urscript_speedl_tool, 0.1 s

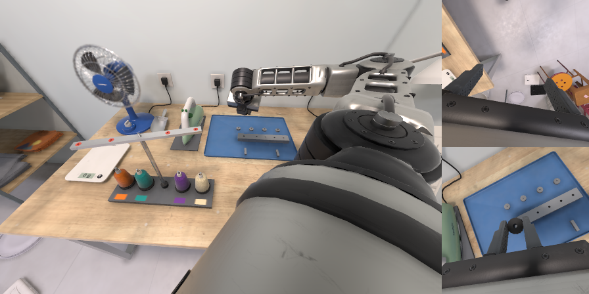R 101 327 538, 20 78 59, 94 1 -33, 26. L -510 124 -139, 0 100 0, -63 0 -78, 110. Base. Head -51 45. Camera 520, 0 71 71, 100 0 0

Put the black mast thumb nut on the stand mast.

speedl(in_tool([-0.067, -0.119, -0.183, 0.05, 0.02, -0.17]), a=5) # right
rq_move(254) # right
speedl(in_tool([0.000, 0.000, 0.000, 0.00, 0.00, 0.00]), a=5) # left
rq_move(0) # left
set_base([0.000, 0.000, 0.00])
set_head([0.00, 0.00])
